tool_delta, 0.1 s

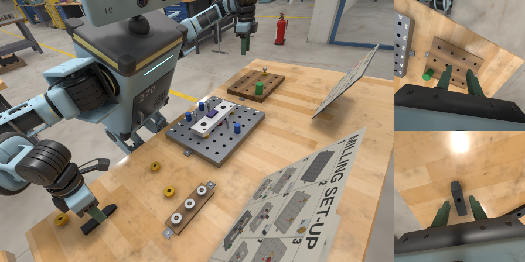R -345 470 257, 2 100 0, 73 -1 -69, 46. L 170 340 906, -1 100 1, 49 0 87, 34. Base. Camera 508, -10 65 75, 99 15 0

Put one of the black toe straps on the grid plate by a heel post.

R498500504 B500500500
